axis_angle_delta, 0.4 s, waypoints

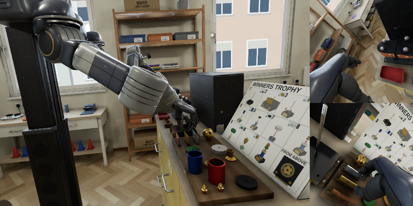R 482 -65 92, 0 0 -100, 100 -2 0, 18, tips 15 30 124, 24 64 126, 6 63 125, -10 40 66, -21 39 60. L 374 429 261, 0 0 -100, -72 -69 0, 96, tips 15 12 123, 21 -106 124, 4 -106 125, -13 -107 122, -28 -104 102. Base. Camera 287 -770 361, 9 98 -20, 99 -11 -7

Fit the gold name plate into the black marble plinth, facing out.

right position: 0.1 1.2 -2.5; rotation: 0.13 0.85 0.51 0.1; gripper: 1.1; thumb: 0.0 0.4 0.0; index: 0.0 -0.6 -0.1; middle: 0.0 -0.3 0.0; ring: 0.0 0.0 0.0; little: 0.0 0.0 0.0
left position: 0.0 0.0 0.0
base: 0.0 0.0 0.0
